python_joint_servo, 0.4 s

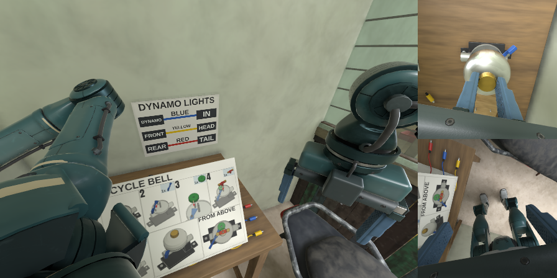R joints 106 15 -82 104 -72 98 -88, 352 6 337, 0 0 -100, 0 -100 0, 110. L joints 111 50 89 119 85 70 60, -50 560 174, -1 0 -100, -74 67 1, 26. Torso joints 487. Base. Camera 100 56 589, 68 53 -51, 62 -79 0
right.servo_j([1.852, 0.265, -1.433, 1.824, -1.252, 1.702, -1.543])
right.gripper.move(0.110)
left.servo_j([1.935, 0.865, 1.547, 2.068, 1.483, 1.229, 1.055])
left.gripper.move(0.026)
torso.move(0.487)
base.move(0.000, 0.000, 0.000)

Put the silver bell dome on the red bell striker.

left.servo_j([1.935, 0.867, 1.568, 2.076, 1.496, 1.210, 1.045])
left.gripper.move(0.000)
